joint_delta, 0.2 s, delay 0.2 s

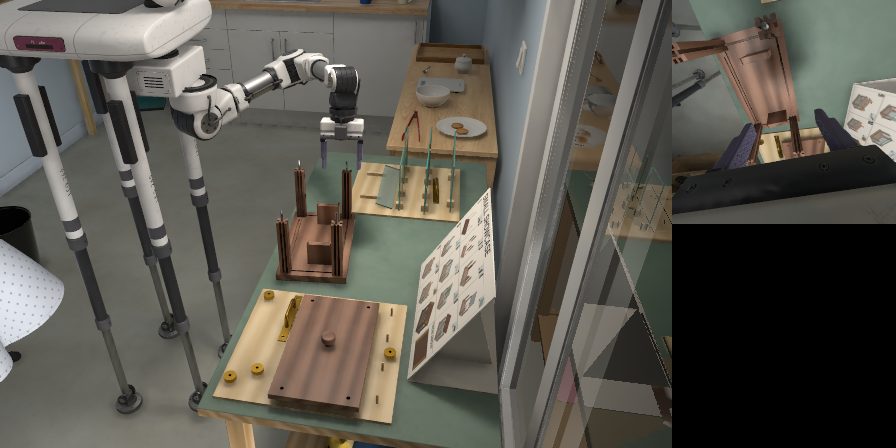R joints -60 99 75 117 70 90 24, 657 -38 262, 1 -18 -98, 100 10 -1, 82. Torso joints 648. Base. Camera 930 -1385 965, -18 82 -55, 98 20 -1

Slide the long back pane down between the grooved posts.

B520576500
